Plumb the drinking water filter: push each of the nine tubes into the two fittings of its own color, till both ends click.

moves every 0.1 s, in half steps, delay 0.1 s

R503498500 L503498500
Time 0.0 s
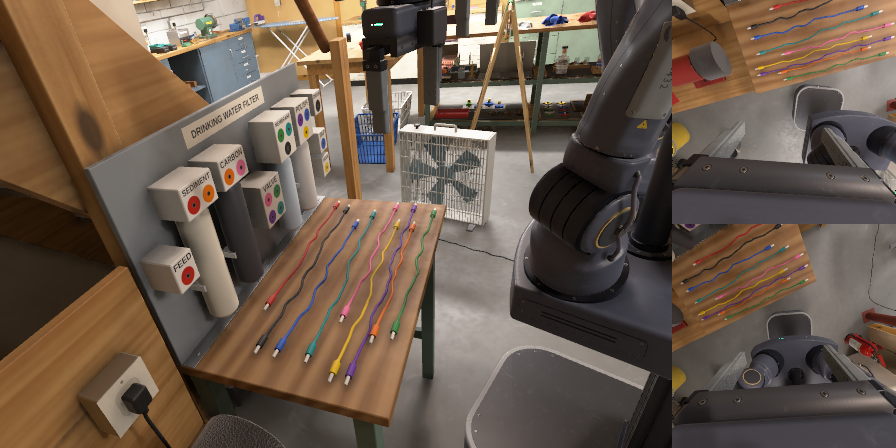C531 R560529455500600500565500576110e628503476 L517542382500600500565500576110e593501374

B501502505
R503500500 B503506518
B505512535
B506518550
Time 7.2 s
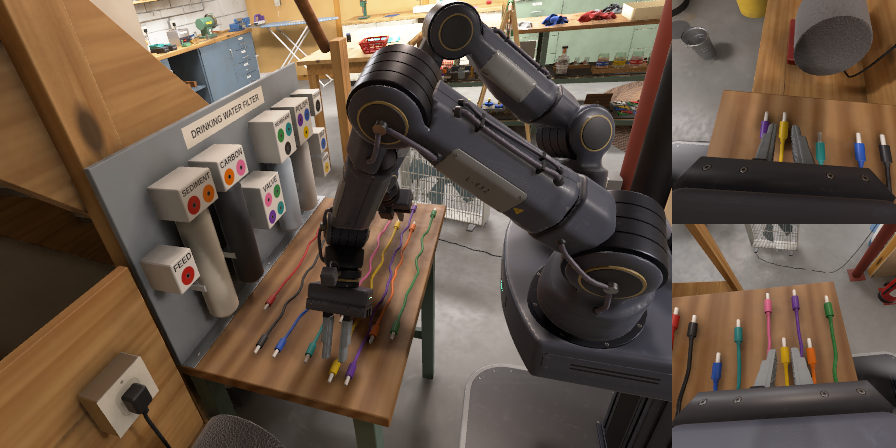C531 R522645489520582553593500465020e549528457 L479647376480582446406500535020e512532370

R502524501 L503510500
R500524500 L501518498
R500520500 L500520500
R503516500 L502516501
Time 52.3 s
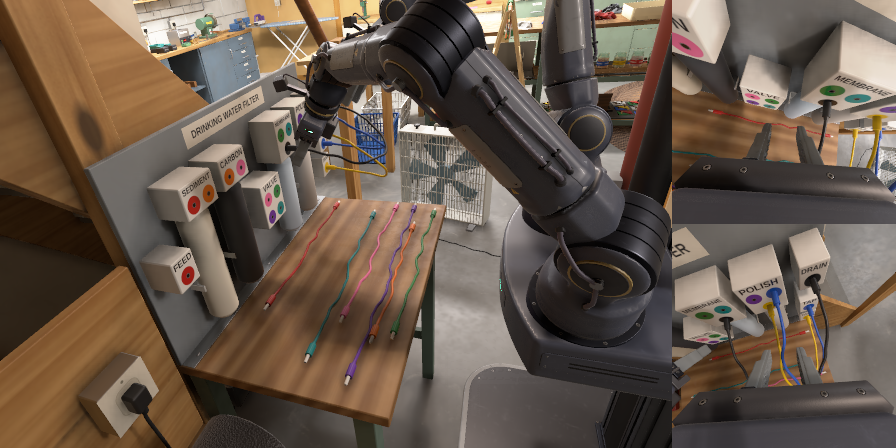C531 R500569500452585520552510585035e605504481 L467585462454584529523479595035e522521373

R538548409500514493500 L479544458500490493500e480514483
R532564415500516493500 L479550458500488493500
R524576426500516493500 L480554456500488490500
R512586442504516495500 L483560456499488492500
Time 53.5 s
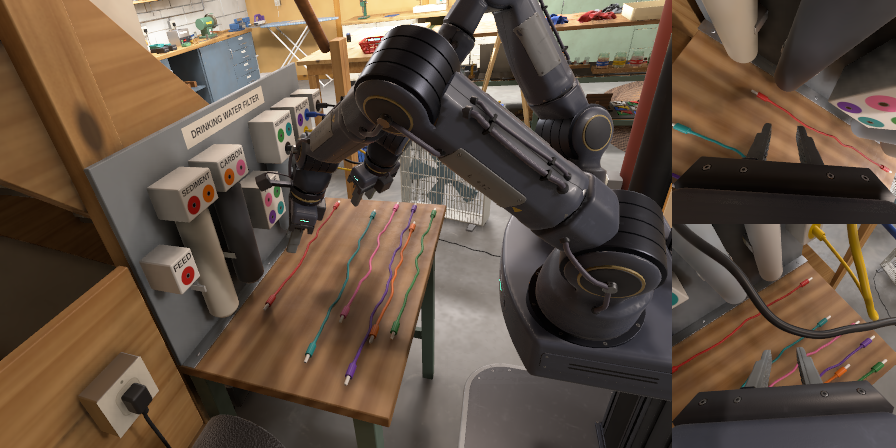C531 R498621473468584545580498560035e566512460 L459622433461591514492481598035e514527366

R445580546506514505500 L495552472492482501500
R441568558506514505500 L488550482489482505500
R440556570504514505500e438572524 L479546495486480509500
R443536582499512504500 L470540511483478513500
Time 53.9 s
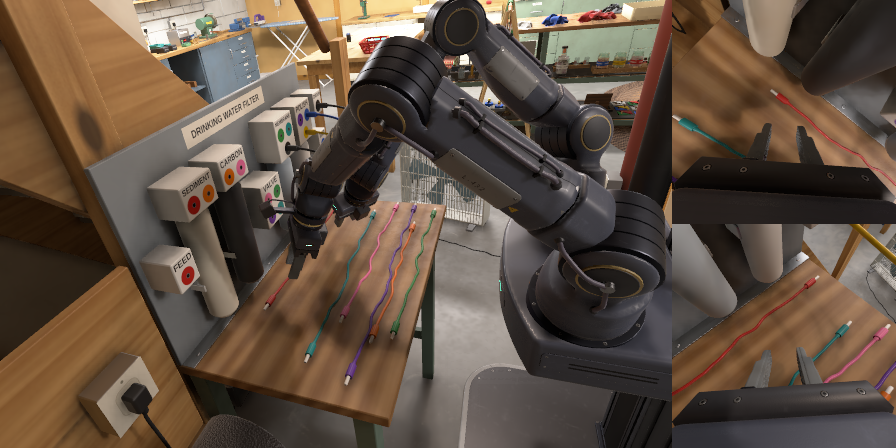C531 R486639482472580553586496551035e548528454 L457634426459591504480487597035e512531372

R449516591496510502500 L464532526482478514500
R459502581496508502500 L462522532482480514500
R471496568494506501500 L466516530483484513500
R481496548494502501500 L475516524487488511500
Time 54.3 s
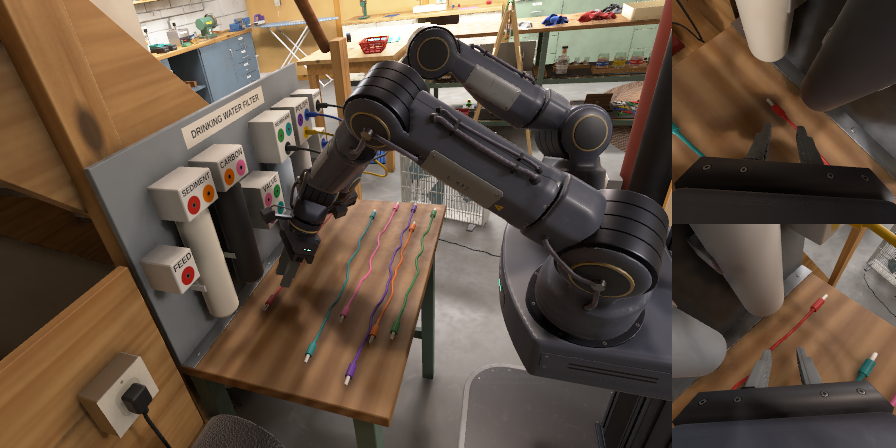C531 R475645499475580554590498544035e541538465 L450642431451586485465496594035e511541389

R489500529 L486514517494494508500
R496502512499500502500 L494508508
R500500503 L500500500499500502500
hold
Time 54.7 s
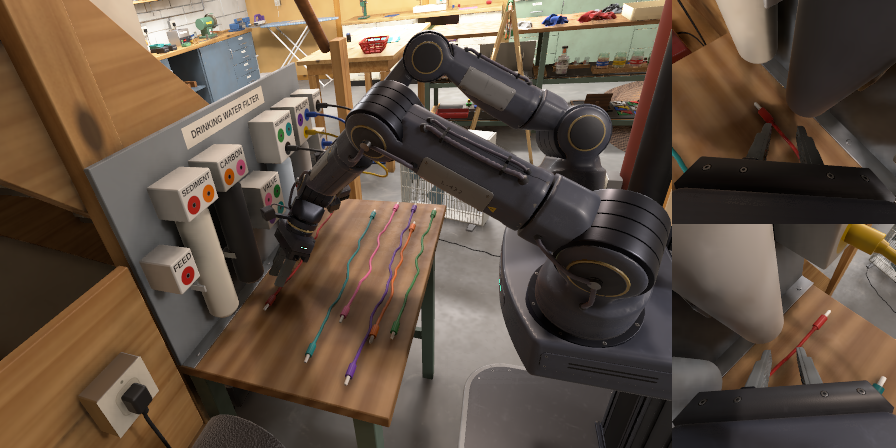C531 R472645507475582552590500543035e541540471 L446645435448582477460500592035e511548397

hold
hold
R499514502 L500516500
R498528503 L500530500
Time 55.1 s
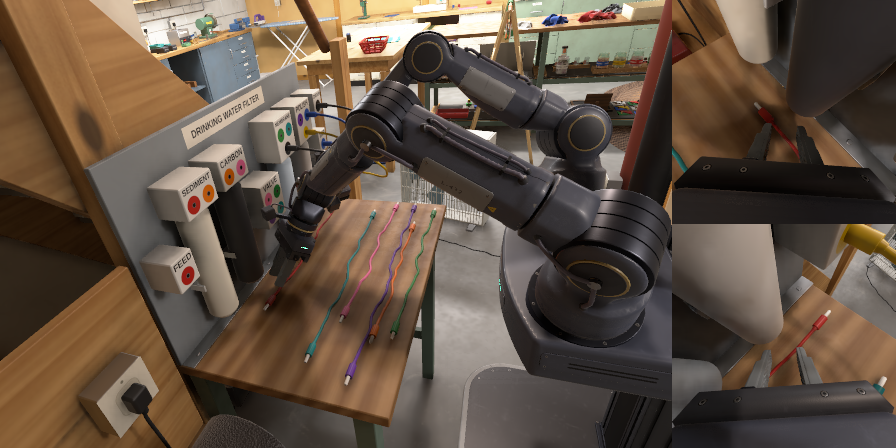C531 R471645507475582552590500543035e541540471 L446645435448582477460500592035e511548397

R499530502 L500530500e489526505
R504522498 L503522500
R513510495 L509510494
R527502490500502500500 L520502492502496501500
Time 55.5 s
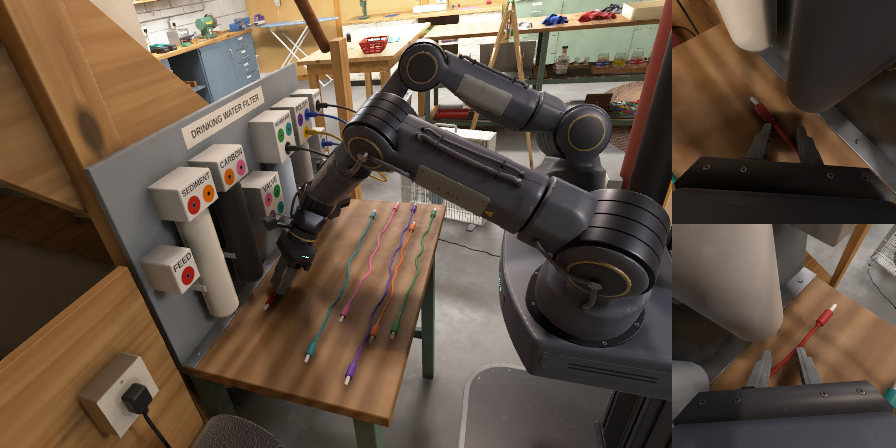C531 R471651507475582552590500543035e538544471 L446651435448582477460500592035e510552398

R546496484500514500500 L534498487502486501500
R562498478500526500500 L543498484500476500500
R564498477500530500500 L544498483500468500500
R554498480500532500500 L538498485500470500500
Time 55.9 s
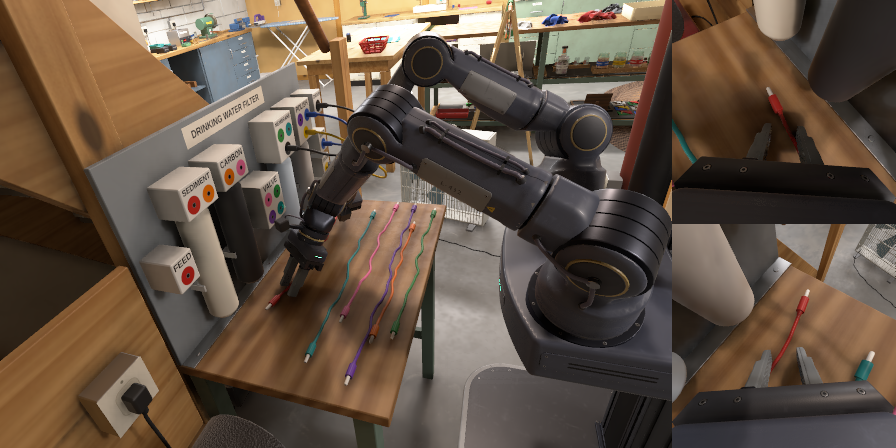C531 R482651503482582554595500532035e540541466 L453651432450582471449500586035e511550400

R540498485500530500500e500500493 L523500489498480499500
R521498491500518500500
L503498500500500500500
hold
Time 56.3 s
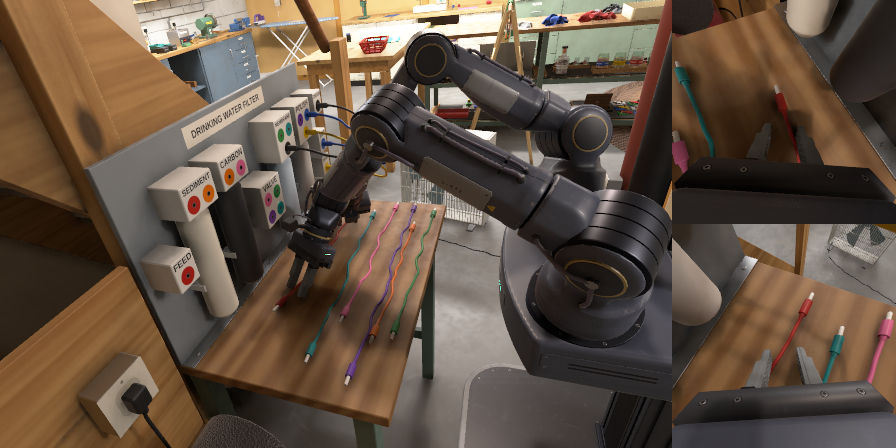C531 R489651501491582557599501515035e540539464 L457651431455582465439500579035e513550402

hold
R502498501501502498500
hold
hold
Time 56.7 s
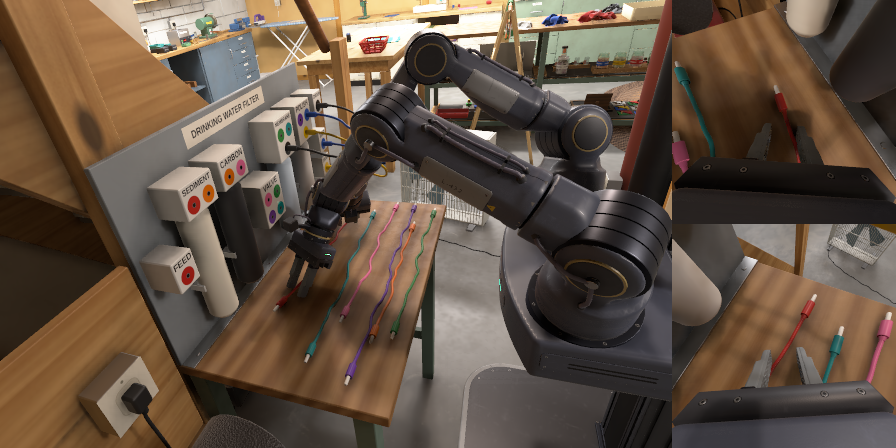C531 R489651501491582557599500515035e540539464 L457651431454582465439500579035e513550401

R504486508500504500485 L498486496500500500485
R507474517500506500500 L491472491500496500500
R511472523500510500500 L489470487500492500500
R511478525500516500500 L491480486500488500500
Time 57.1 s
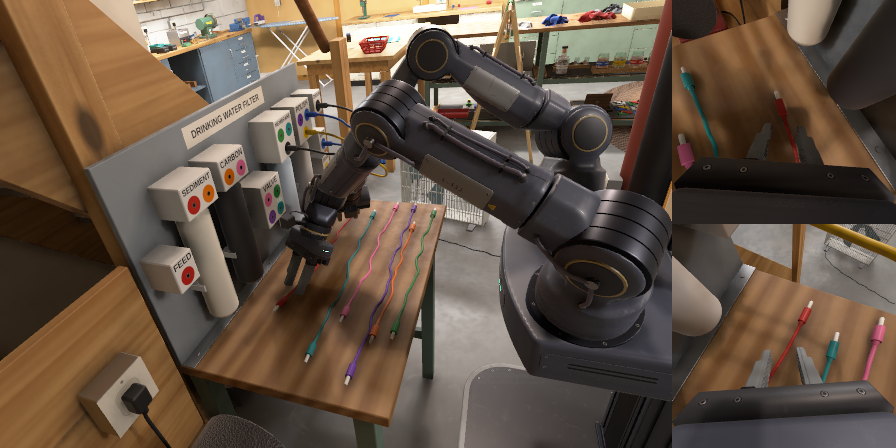C531 R489648504493582557599500513028e541538465 L455648430455582464438500578035e513548400

R511486525500522500500 L491486486500484500500
R515492528500526500500 L489490487500482500500
R515496531500530500500 L491496486500482500500
R515496533500536500500 L489496485499478502500
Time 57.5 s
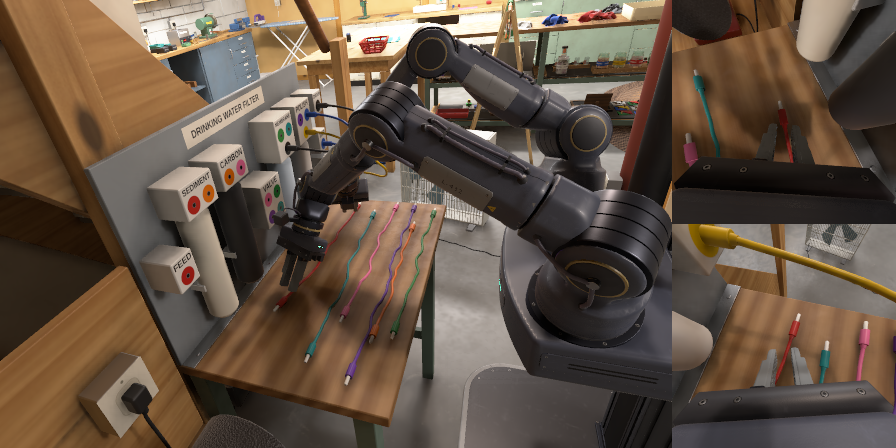C531 R492645510503582557600500495020e542538468 L453645427460582459429500570020e512549400

R517498532500536500500 L489496485499478502500
R516498529500534500500 L491496486500478500500
R514498525500530500500 L492498487500480500500
R510498520500524500500 L494498491500484500500
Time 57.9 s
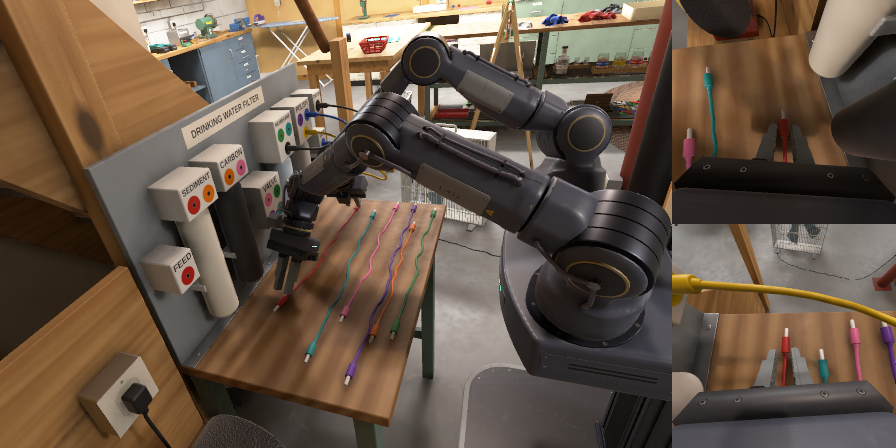C531 R495645516517582554595500470020e540542472 L450645424467582453418500558020e511552400

R508498516500516500500 L496498492500488500500
R506498509502510501500 L497498493
R505498504 L501498496500498500500
R502498501500502500500
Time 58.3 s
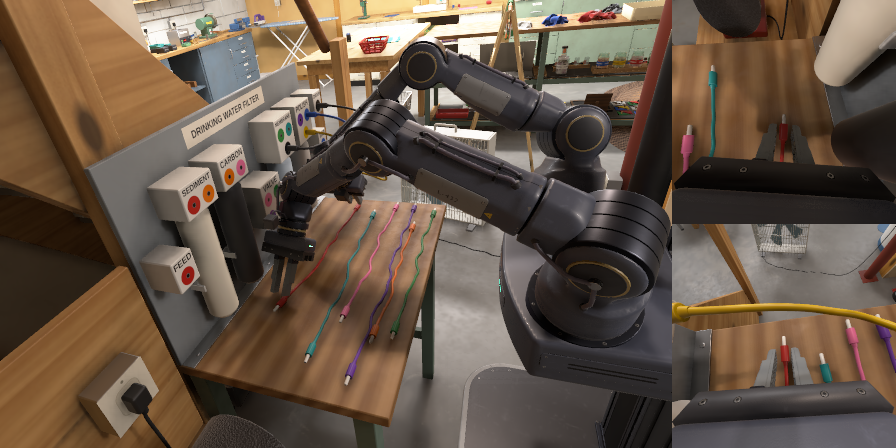C531 R496645519523582552591500459020e540544474 L449645423471582451414501552020e510555400

hold
hold
hold
R503508502 L502508501500496503500
R505516504503500500500 L502520501500494503500
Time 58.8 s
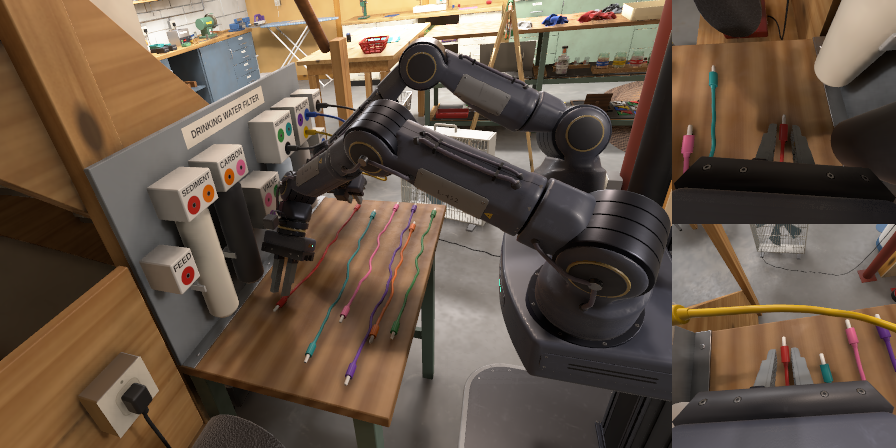C531 R496645519523582552591500459020e540544475 L449645423471582451414500552020e510555400

R505524504 L503526500
R503524500 L501524498
R503518500 L501518498e492518497
R501512498 L501512498
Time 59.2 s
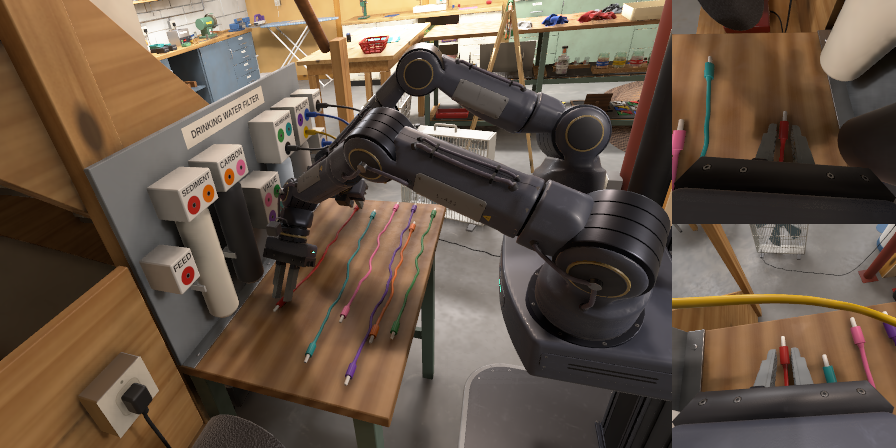C531 R497650520524581553591500459020e538548474 L450650423471582450413500549020e509559402

R501506498
hold
hold
R501500498499500502480 L501502498501500498480
hold
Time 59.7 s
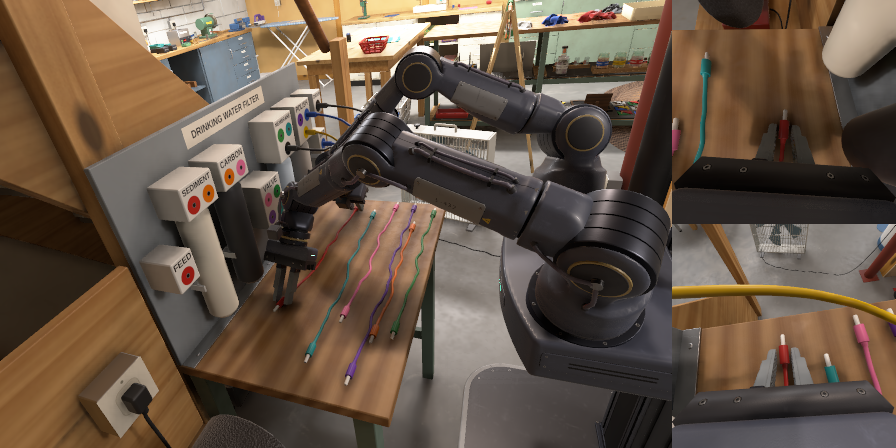C531 R497651520524581553591500459020e537549474 L449651423471582450413499549020e508560402

R501500498500500500500
hold
hold
hold
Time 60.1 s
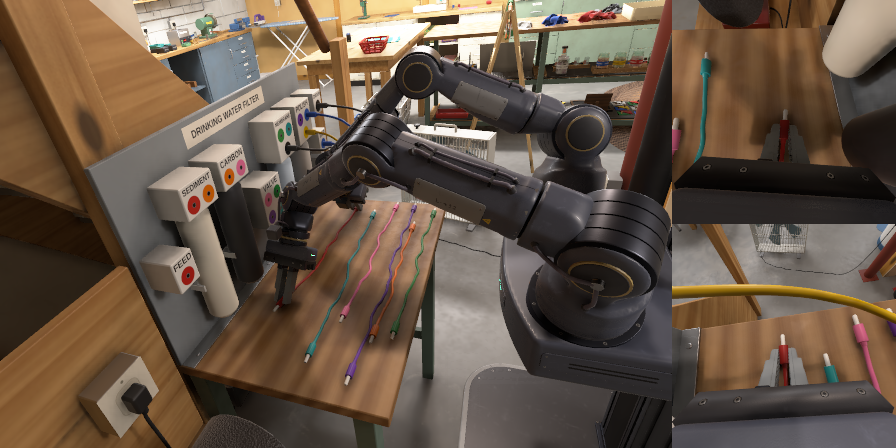C531 R497651520524582553591500459012e537549474 L449651423472582450413500549012e508560401

R500492500 L502492497
R500478497 L504474495
R494472488506498499500 L507456483499502504500
R483484473512498494500 L512450462500504507500
R469494453517494493500e475532455 L514448439500508510500
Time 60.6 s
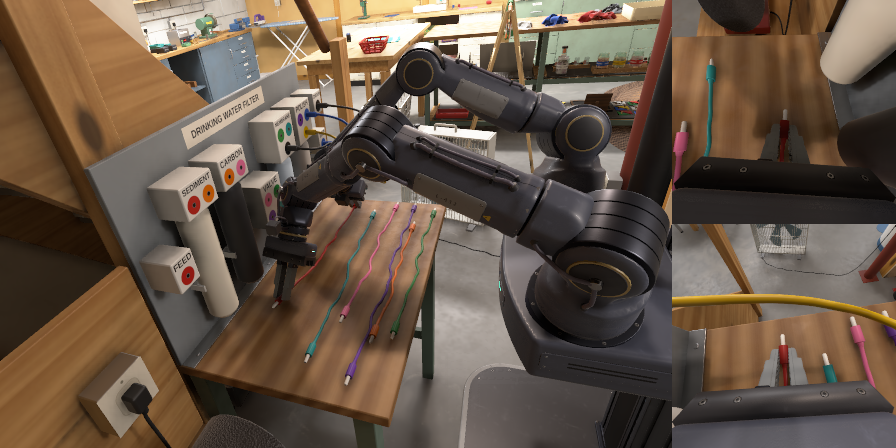C531 R496648519523581554591500459012e538547473 L450647422470582450413499550012e509555400

R458494435519486494500 L514444422500512510500
R453478422514478498500 L507438414503518507500
R455458416509472501500 L496434420503524502500
R458440418501470506500 L486438431503528500500
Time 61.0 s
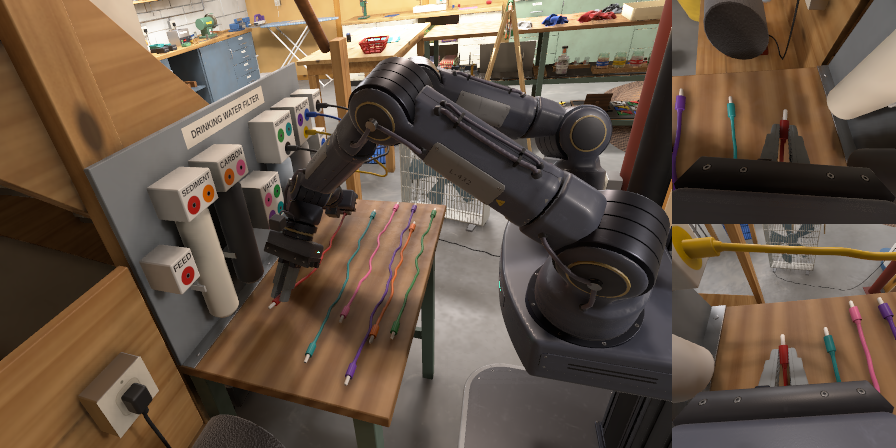C531 R487646506521573565595501468012e534551461 L452635406460580455419493558012e514536388

R463430422494468508500 L479442443503528500500
R464422423491464509500 L475442450504528498500
R466420424489464509500 L474444457504530495500
R467422422489466509500 L475448462504530495500
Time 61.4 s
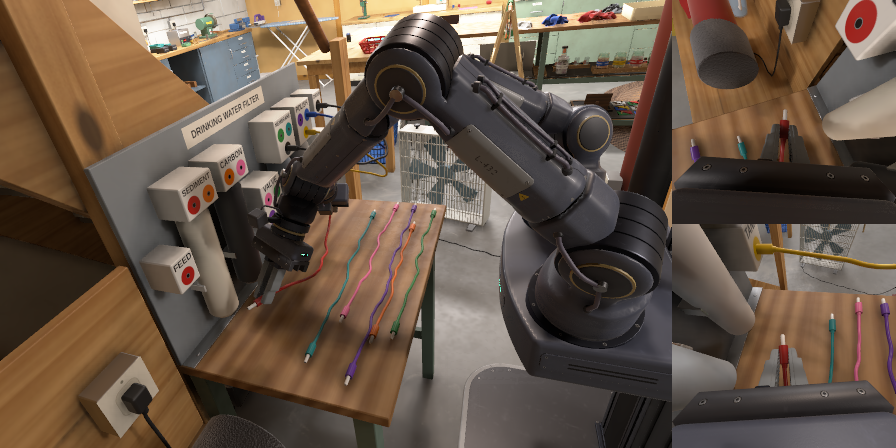C531 R478632489501575566600506492012e540539452 L448622393453581466433491573012e519524371

R469424423489466509500e539448504 L480452466504528495500
R467428422487464511500 L482452470505528496500
R468430421486464509500 L484454474505530496500
R470438419489464509500 L490460480505530496500
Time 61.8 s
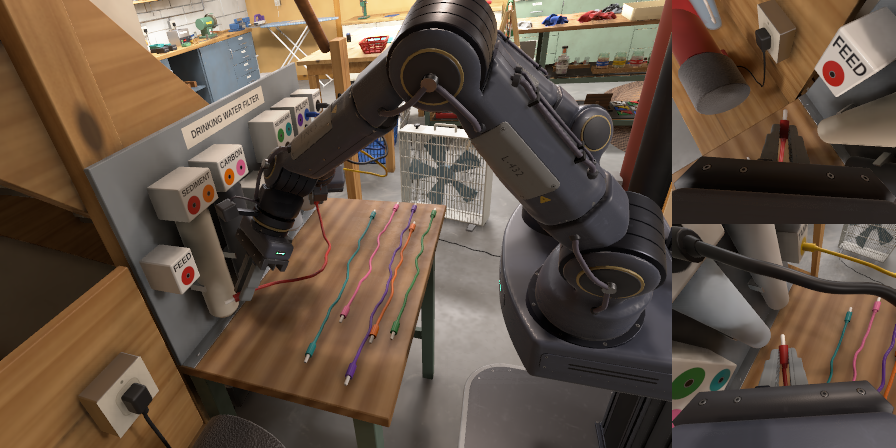C531 R471615472479580557597513518012e549527452 L443612386449584479450491586012e523518357

R467442415489464509500 L494464484506530495500
R467446409487464511500 L499466487506530495500
R467450405489464512500 L503470492508532496500
R468456403489464512500 L507474497510532497500
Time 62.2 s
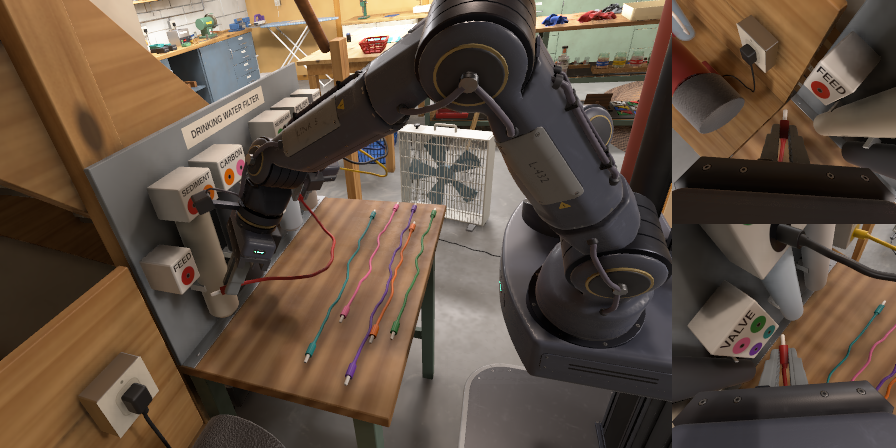C531 R464603454460582541588522541012e554521452 L441604382449586494470488595012e528516346

R467460405490464510500 L510480497510530500500
R468460403490464510500 L510486500510530500500
R470458402489464512500 L509490501512530501500e505512455
R473456404489466512500 L505494504512530504500
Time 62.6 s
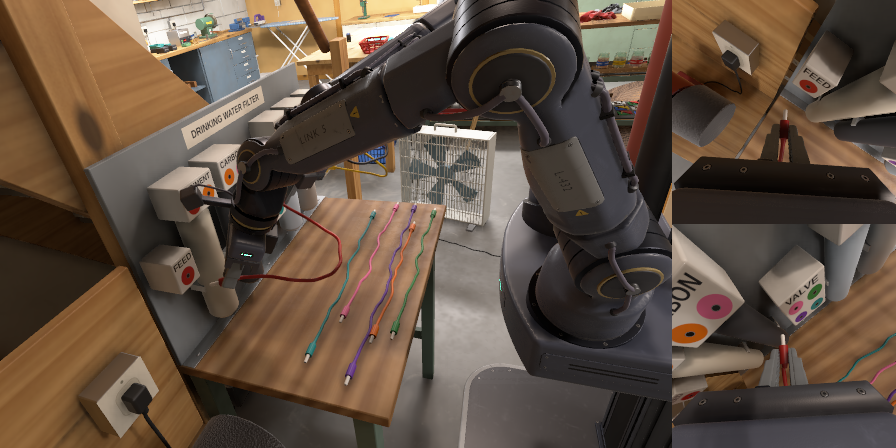C531 R456594432445580523572532562012e556520450 L442600381451586512492482598012e532516337

R474454405489464512500 L503496502514530505500
R474452410491464513500e484514506 L498498503514530505500
R473450414491466513500 L493502503513530507500
R469452423490468510500 L485504504513526507500
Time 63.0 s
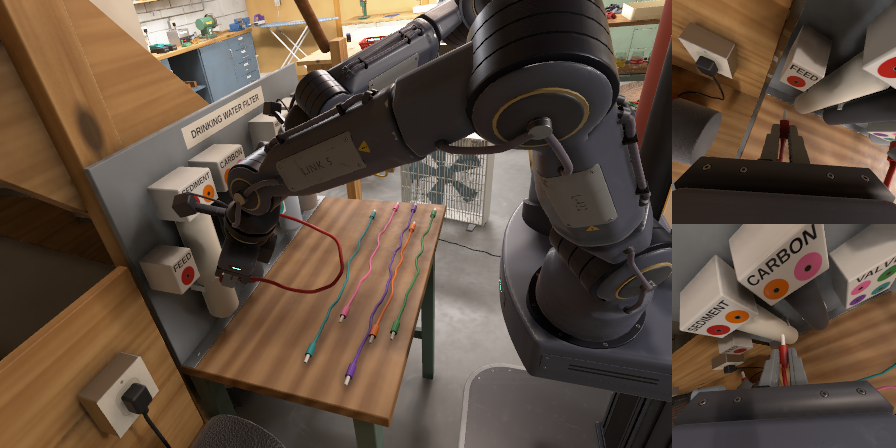C531 R450584412435576501550542575012e554522450 L442599381454583531514472595012e532519327

R466458438491472509500 L477504505513522507500
R466470461494480508500 L473502510508516506500
R472482485496490505500 L476500510505508504500
R483490500 L484498508
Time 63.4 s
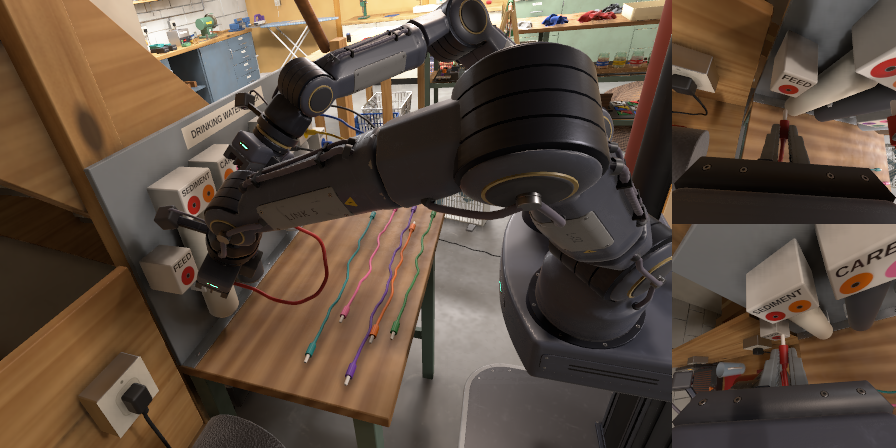C531 R442576398432571483532549581012e549527450 L437600382456578545531466589012e527527320

R493496503 L494498505
hold
hold
hold
